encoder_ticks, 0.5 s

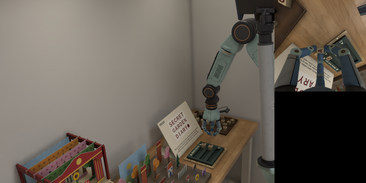R joints -25 26 125 -10 22 -103, 343 165 69, 1 -1 -100, -74 68 -1, 17, tips 0 -18 146, 16 10 146, -10 6 146. Torso joints 287. Base. Camera -822 1017 943, 86 -33 -39, -40 -91 -10
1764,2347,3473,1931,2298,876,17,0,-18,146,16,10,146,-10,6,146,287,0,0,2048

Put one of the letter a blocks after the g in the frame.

1618,2358,3510,1853,2273,639,2,0,-15,145,12,6,144,-7,5,144,287,0,0,2048
